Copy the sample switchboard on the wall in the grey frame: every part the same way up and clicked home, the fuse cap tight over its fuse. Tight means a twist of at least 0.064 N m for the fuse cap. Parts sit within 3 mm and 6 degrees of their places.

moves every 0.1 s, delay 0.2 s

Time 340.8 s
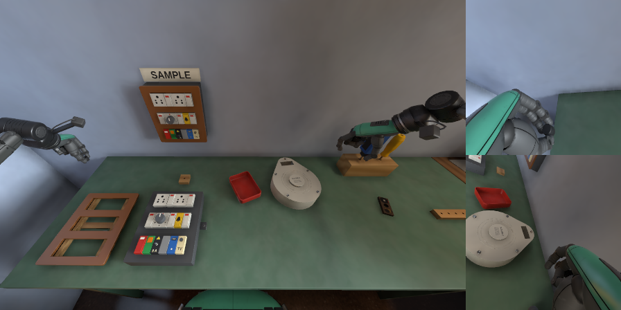C544 R603590351501600500423501563043t515507619i515586619m506544574r490540566l478539559e622528256 L354604354500600500558500418009t515468624i524442626m506446625r490457556l478458551e382565251 E500538

hold
hold
B496500500
B486500500
B473500500
B460500500
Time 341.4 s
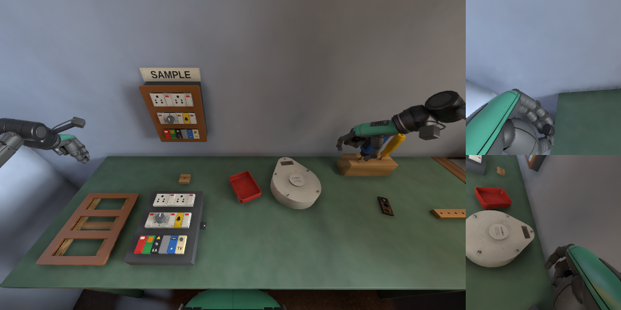C544 R603591351501600499423501563043t515507619i515586619m506544574r490540566l478539559e622527255 L354605353500600499558499418009t515468624i524442626m506446625r490457556l478458551e382565249 E500538

B449500501
B442500501
B437500501
Lt502489497i498510496 B436500500
B438500501
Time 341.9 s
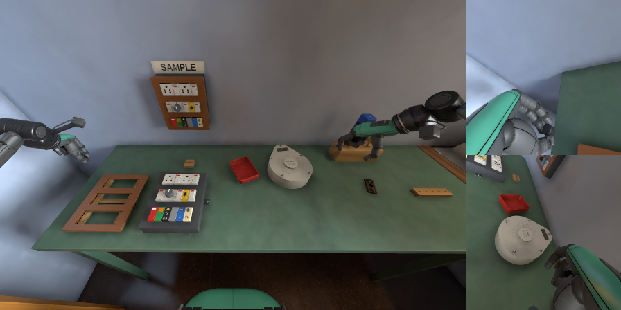C544 R603590351501600500423501563043t515507619i515586619m506544574r490540566l478539559e622528257 L354605354500600500558500418009t515468624i524442626m506446625r490457556l478458551e382565251 E500538

B444500501
Lt502491498i497508497m500501500 B452500501
Lt502492498i498507497 B464500500
Li498507498 B477500500
hold
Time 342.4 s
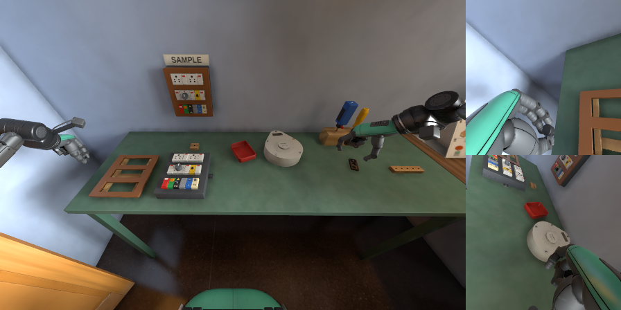C544 R603590352501600500423500563043t515507619i515586619m506544574r490540566l478539559e622528258 L354604354500600500558500418009t515469624i524442625m506446625r490457556l478458551e382565252 E500538

hold
hold
hold
hold
hold
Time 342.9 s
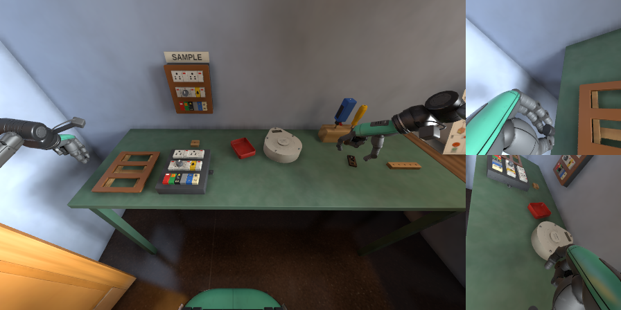C544 R603591351501600500423501563043t515507619i515586619m506544574r490540566l478539559e622528256 L354605354500600499558500418009t515469624i524442626m506446625r490457556l478458551e382565250 E500538

hold
hold
L500496501
L501490499
L503482497500499500500
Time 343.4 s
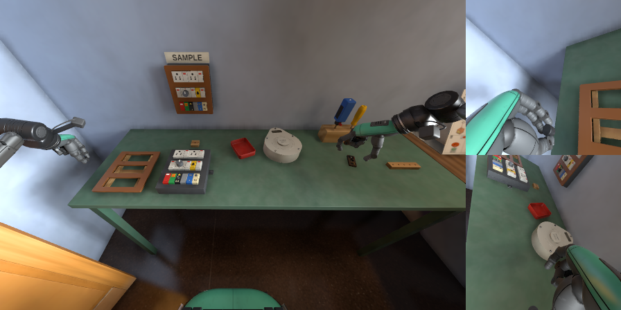C544 R603591351501600500423501563043t515507619i515586619m506544574r490540566l478539559e622528256 L354604354500600499558500418009t515469624i524442626m506446625r490457556l478458551e382565250 E500538

L508478494500498500500
L521482488500495500500
L535490481499491500500
L547496475499488500500t502491498i498508497
L555498473499486500500t502489497
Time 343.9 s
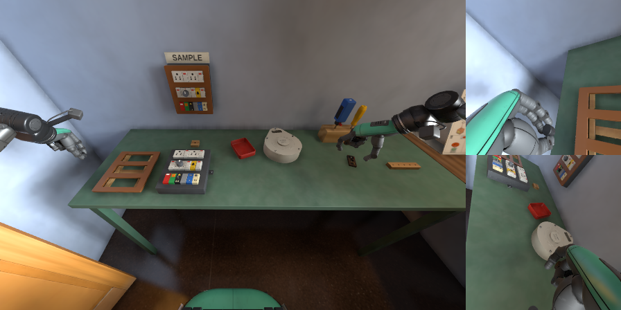C544 R603590351501600500423501563043t515507619i515586619m506544574r490540566l478539559e622528256 L362596349499600500564500423009t515469624i524442626m506446625r490457556l478458551e379562246 E500538

L559500474499485500500t502488497i498509496m500502499
L561500478499485499500
L561500484499485499500
L559500489499485500500
L550500495499488500500
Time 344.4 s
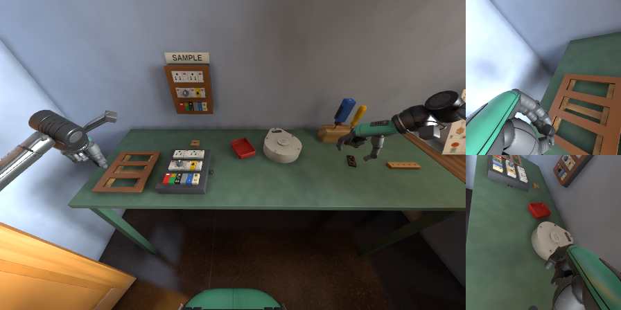C544 R603590351501600500423501563043t515507619i515586619m506544574r490540566l478539559e622528257 L392596338500600501581501442009t515468624i524442625m506446625r490457556l478458551e382568246 E500538

L540499499499491500500
L535499501499492499500e515503526
L536500503499492499500e501477529
L537503505499492500500e495458534
L536505506499491500500e500455536
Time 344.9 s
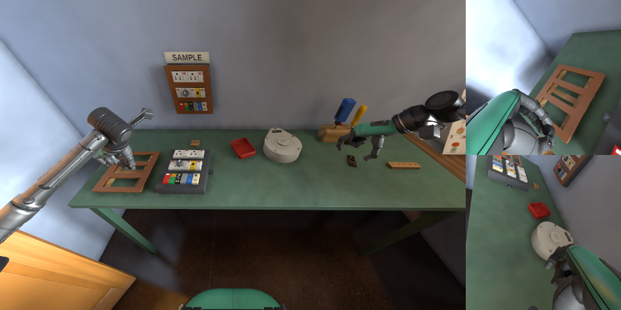C544 R603590351501600500423501563043t515507619i515586619m506544574r490540566l478539559e622528256 L415596337500600500591500458009t515468624i524442625m506446625r490457556l478458551e390571260 E500538

L539510507499490500500e511463538
L545519510499488500500e526477541
L547528512500488500500e535491539
L540532511500490499500e533497530
L526529508500494499500e524498519
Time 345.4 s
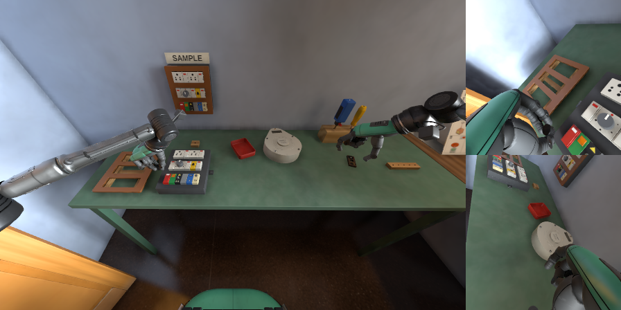C544 R603591351501600500423501563043t515507619i515586619m506544574r490540566l478539559e622528257 L436604342499600499597501476009t515468624i524442625m506446625r490457556l478458551e399556280 E500538

L512518504500497500500e513497510
L504509500e504497504
L501503499
hold
L499500500500500499500
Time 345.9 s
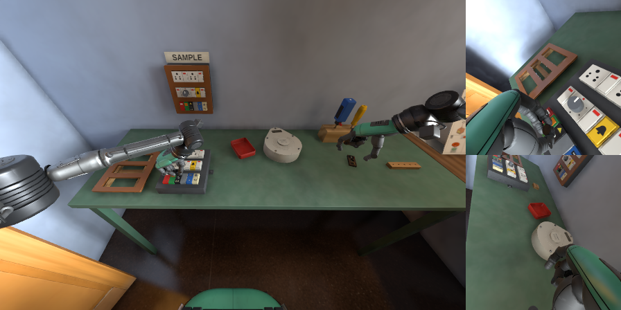C544 R603590351501600500423501563043t515507619i515586619m506544574r490540566l478539559e622528256 L443613345499600499598500482009t515468624i524442625m506446625r490457556l478458551e405555286 E500538

hold
hold
hold
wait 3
L500501497
L500502496
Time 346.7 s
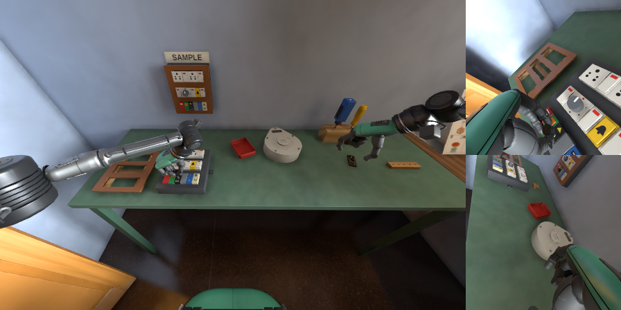C544 R603590351501600500423501563043t515507619i515586619m506544574r490540566l478539559e622528256 L443613344500600499598500482009t515468624i524442625m506446625r490457556l478458551e405555286 E500538

L500502496
L500502497
hold
hold
L500500500
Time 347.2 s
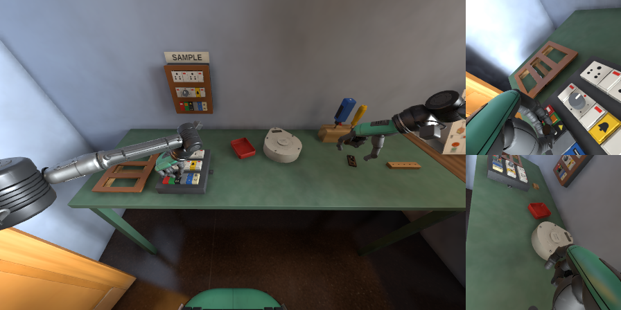C544 R603590351501600500423501563043t515507619i515586619m506544574r490540566l478539559e622528256 L443614343500600499598500482009t515468624i524442625m506446625r490457556l478458551e404555285 E500538

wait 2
L501499500
L502500501501500500500
L501501501
L500503500
L500503499
L499503499
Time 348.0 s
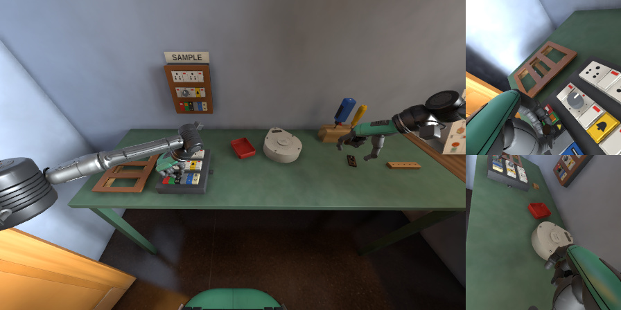C544 R603590351501600500423501563043t515507619i515586619m506544574r490540566l478539559e622528256 L444615343500600500598500482009t515468624i524442625m506446625r490457556l478458551e405556285 E500538

L500503499
L500504500t500493498i499507498m500501500
Lt501491498
Lt501490497i499508498
Lt502488496i498508497m500502499
